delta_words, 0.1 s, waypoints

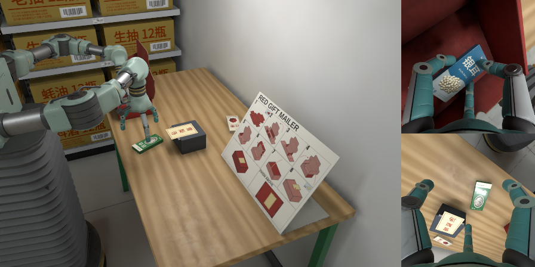R -221 690 1006, 1 100 -1, -40 2 92, 136, tips 0 -76 147, 66 38 147, -65 38 147. L -353 792 1375, 17 90 -41, 35 -44 -82, 52, tips 0 29 145, 33 -15 146, -33 -14 146. Base. Camera 828, 0 58 82, 100 0 0

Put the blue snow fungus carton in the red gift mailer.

R right 0 tipaway 0 open 1t500500500i499499500m501499500 L down 13 tipaway 0 close 14t500500500i489502498m511502498 B500499500
